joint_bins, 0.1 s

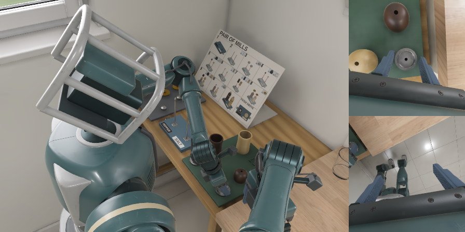R joints -15 130 35 122 -49 81 -133, 333 -250 325, 0 0 -100, 0 -100 0, 110. L joints 90 22 -116 117 -129 70 102, 416 46 46, 42 -4 -91, -10 -99 0, 54. Torso joints 451. Base. Camera 15 -558 977, 25 71 -66, 95 -32 2

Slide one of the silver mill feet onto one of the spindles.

128 128 128 128 128 128 128 255 128 128 128 128 128 128 128 126 128 128 128 128
